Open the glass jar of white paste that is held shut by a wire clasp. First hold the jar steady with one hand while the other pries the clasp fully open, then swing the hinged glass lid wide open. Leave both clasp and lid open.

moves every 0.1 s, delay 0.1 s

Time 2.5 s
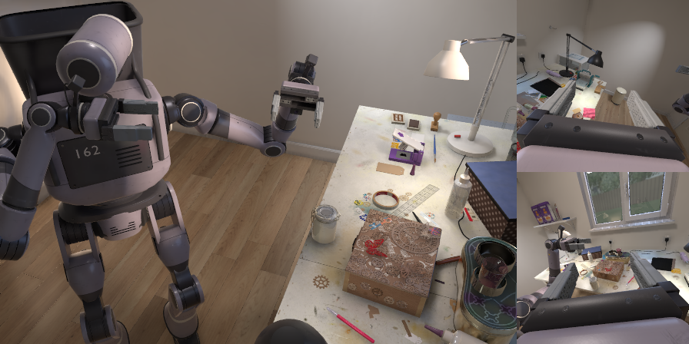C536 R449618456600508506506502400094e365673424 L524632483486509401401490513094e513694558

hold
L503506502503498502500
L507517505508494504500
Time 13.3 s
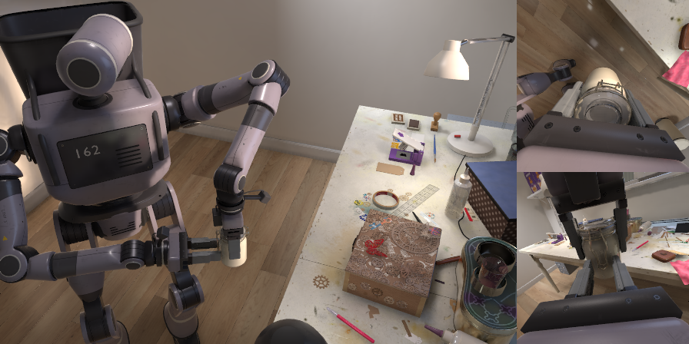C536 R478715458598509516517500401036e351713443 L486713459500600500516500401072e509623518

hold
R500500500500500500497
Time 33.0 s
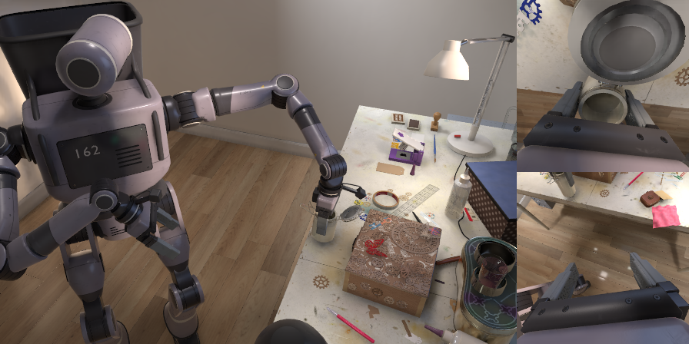C536 R451703453564576511516500401093e355696429 L552737505498600501461500408072e521651561

L500502500
hold
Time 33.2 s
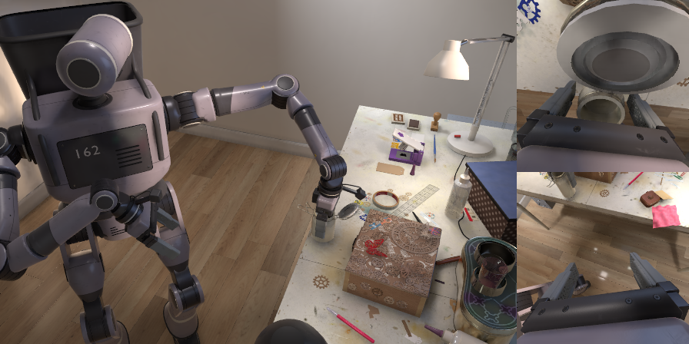C536 R451703453563577511516500401093e355696429 L552738505497600501461500408094e521651561

L500493500
L500481500
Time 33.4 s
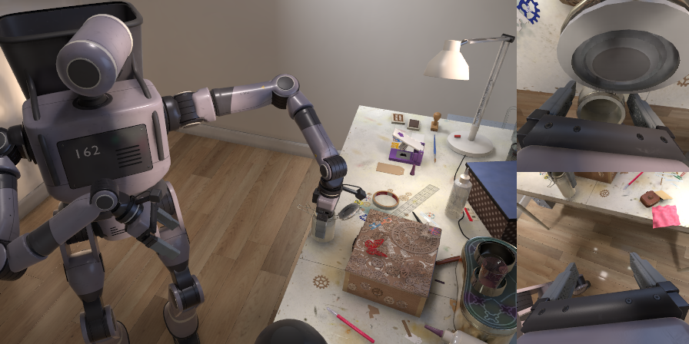C536 R451703453563577511516500401093e355696429 L552738505497600501461500408094e521651561

L499470500
L498466501499500499500
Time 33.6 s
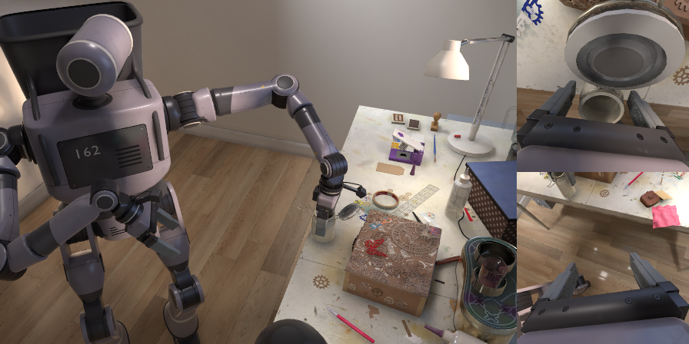C536 R451703453563577511516500401093e355696429 L553734505497600501461500408094e521652562

L497465502498500496500
L493465503497500492500
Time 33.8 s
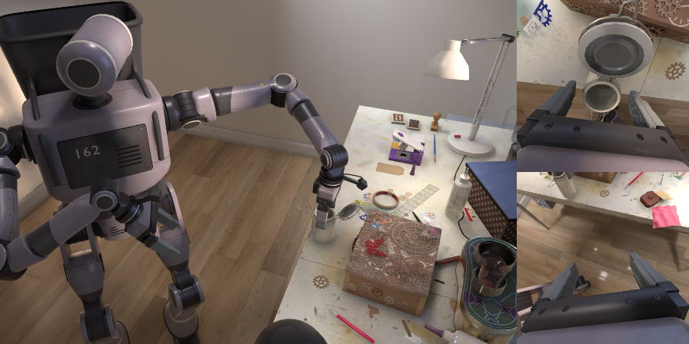C536 R451703453564576511516500401093e355696429 L552727505498600500461499408094e520653566

L490467504495500487500e488542527
L489471505494500484500
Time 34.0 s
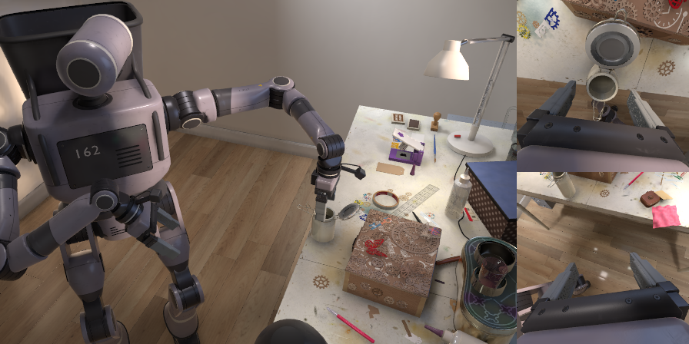C536 R451703453563577511516500401093e355696429 L551719506503600498461499408094e518659572

L489475507494500484500
L488477506494500484500
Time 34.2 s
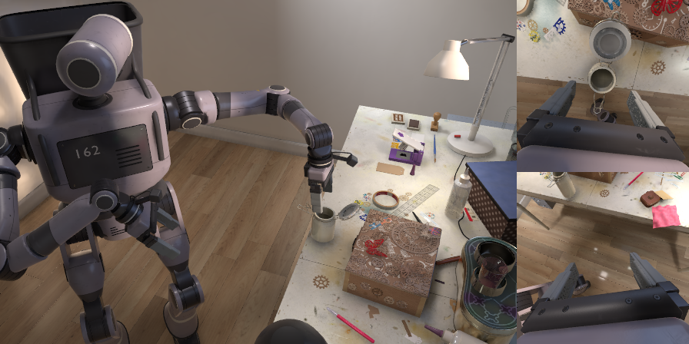C536 R451703453563577511516500401093e355696429 L549714506512599494461499408094e515669577

L487479506493500483500
L487479506493500483500
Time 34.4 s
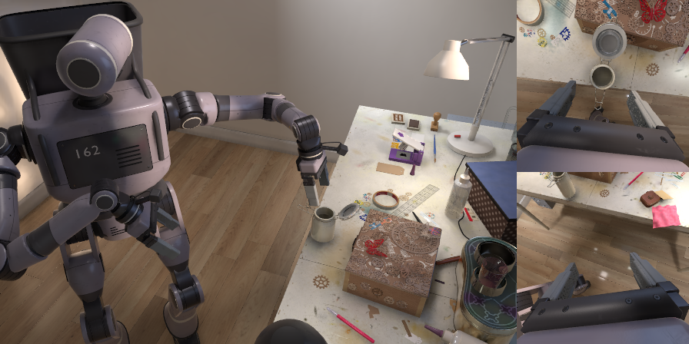C536 R451703453563577511516500401093e355696429 L546708508526596489461500408094e512676580

L489480506494499485500
L490482505495499487500
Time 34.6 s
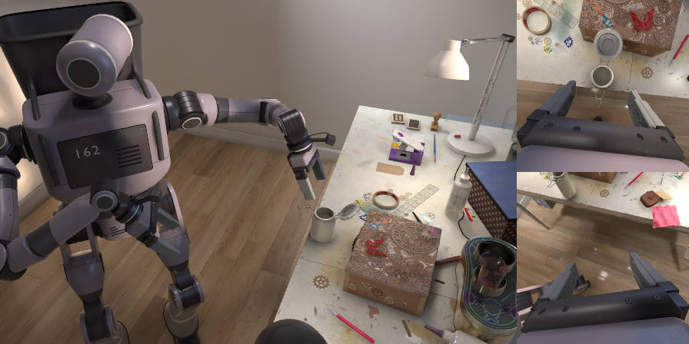C536 R451703453563577511516500401093e355696429 L543703509538591484461500408094e508681583

L493487503496500491500
L496494501
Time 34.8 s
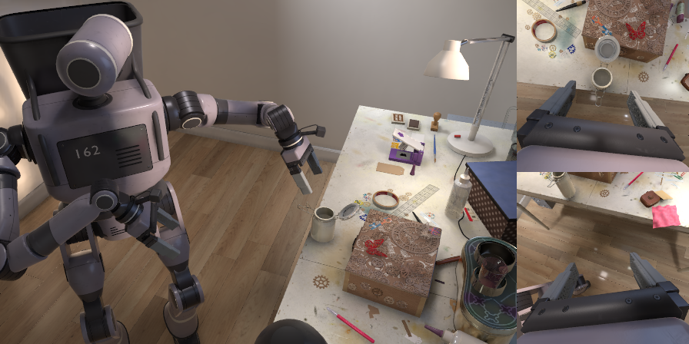C536 R451703453563577511516500401093e355696429 L541699510547586480462500408094e506684584

hold
L500501500500500500500
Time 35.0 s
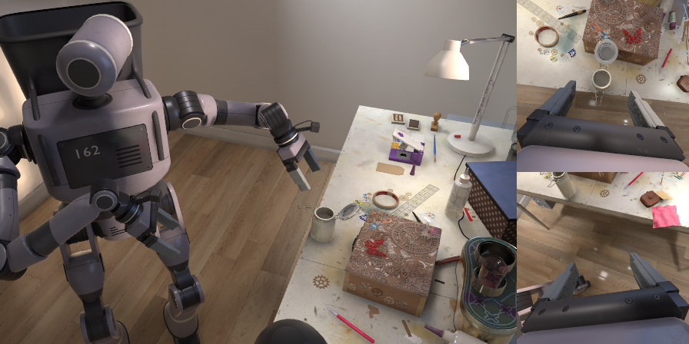C536 R451703453563577511516500401093e355696429 L540697510550584479461500408094e505686585

hold
L500500500
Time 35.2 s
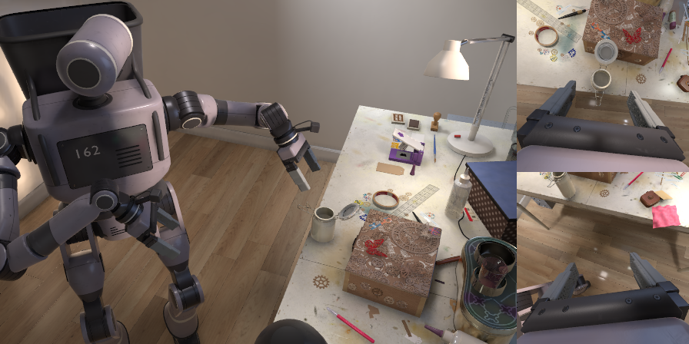C536 R451703453563577511516500401093e355696429 L540698510550584479461500408094e505686585

hold
hold
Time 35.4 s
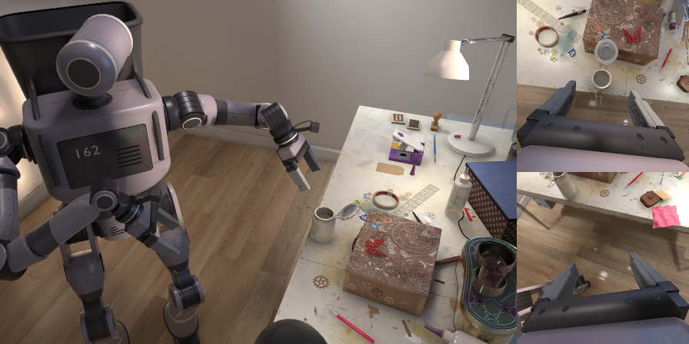C536 R451703453563577511516500401093e355696429 L540698510551584479461500408094e505686585

hold
hold
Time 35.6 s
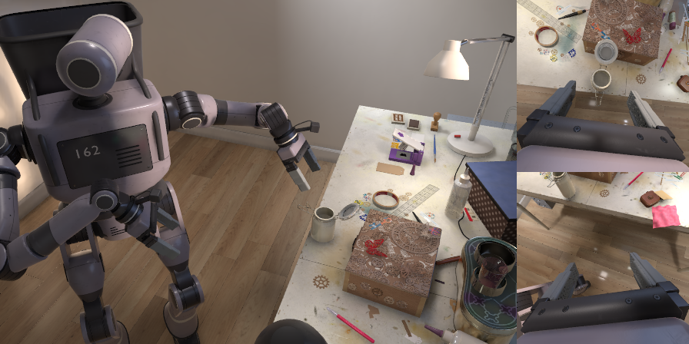C536 R451703453563577511516500401093e355696429 L540697510551584479461500408094e505686585

hold
hold
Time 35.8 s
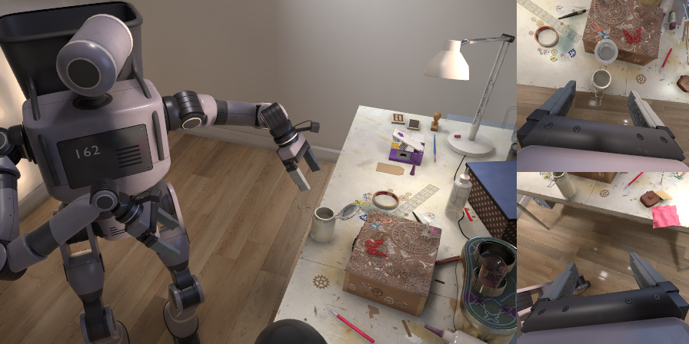C536 R451703453563577511516500401093e355696429 L540698510550584479461500408094e505686585

hold
hold
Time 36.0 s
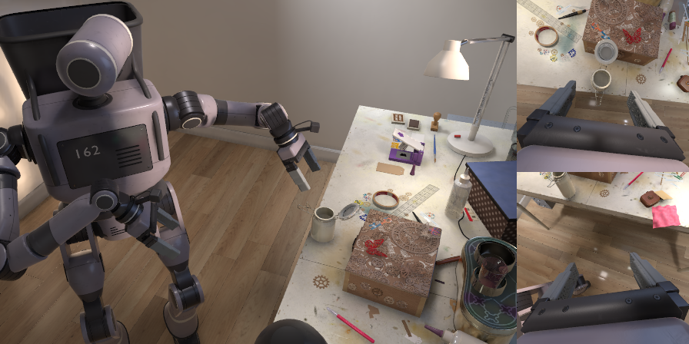C536 R451703453563577511516500401093e355696429 L540698510550584479461500408094e505686585

done
